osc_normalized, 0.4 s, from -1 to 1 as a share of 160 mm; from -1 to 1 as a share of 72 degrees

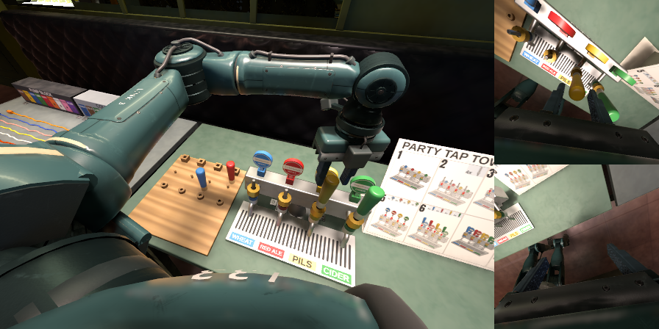R 309 -368 384, 0 0 -100, 0 -100 0, 110. L 432 33 261, 0 0 -100, 56 -83 0, 44. Base. Head 32 45. Camera 99 43 584, 60 37 -71, 52 -85 0

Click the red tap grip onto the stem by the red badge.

[0.000, 0.000, 0.000, 0.000, 0.000, 0.000, -1.00, 0.054, 0.341, 0.226, 0.000, 0.000, 0.000, 0.21, 0.000, 0.000, 0.000, 0.000, 0.000]
